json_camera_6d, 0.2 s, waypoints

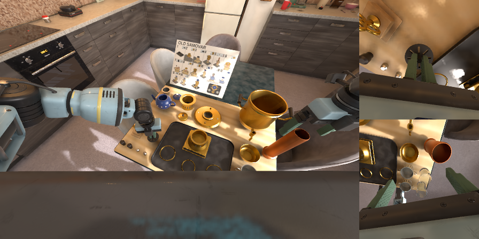R 383 36 370, 0 58 81, 100 0 -1, 110. L -143 84 631, 0 58 82, 99 -9 7, 11. Base. Head 0 54. Camera 1376, 0 -58 -81
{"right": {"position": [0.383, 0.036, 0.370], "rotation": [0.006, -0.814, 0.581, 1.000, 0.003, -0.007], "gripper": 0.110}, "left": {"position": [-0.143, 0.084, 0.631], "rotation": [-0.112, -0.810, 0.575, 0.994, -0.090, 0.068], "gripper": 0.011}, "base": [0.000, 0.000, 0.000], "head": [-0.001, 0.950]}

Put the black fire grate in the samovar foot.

{"right": {"position": [0.383, 0.036, 0.370], "rotation": [0.007, -0.814, 0.581, 1.000, 0.003, -0.007], "gripper": 0.110}, "left": {"position": [-0.120, 0.063, 0.597], "rotation": [-0.114, -0.808, 0.578, 0.993, -0.089, 0.071], "gripper": 0.000}, "base": [0.000, 0.000, 0.000], "head": [-0.001, 0.950]}
